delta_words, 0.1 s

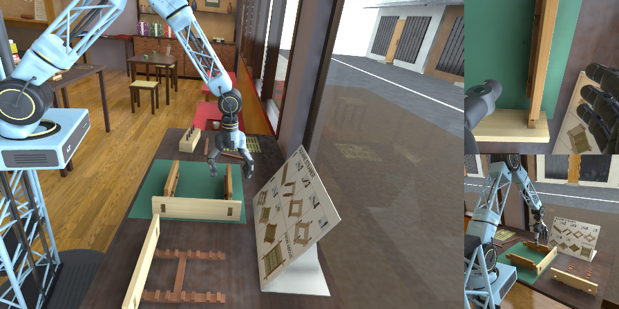R 41 537 927, 9 100 0, 99 -9 13, 102, tips 0 -64 176, 30 62 178, 0 62 178, -30 62 178. Camera 663, 4 45 89, 100 -9 0

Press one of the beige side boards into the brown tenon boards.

R left 5 up 7 near 15 tipnear 1 ccw 14 tipleft 1 open 1t500500500i500500500m500500500r500500500
